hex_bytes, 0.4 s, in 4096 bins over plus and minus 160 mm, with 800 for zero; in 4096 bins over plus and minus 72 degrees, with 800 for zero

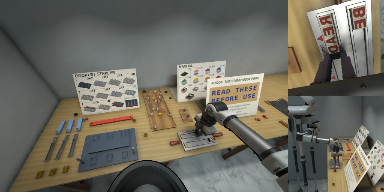R 328 583 293, 0 100 0, 17 0 -98, 19. Base. Camera 1419, 0 69 73, 100 0 0

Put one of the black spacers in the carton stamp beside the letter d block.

8017FE7E4800800800B16800800800
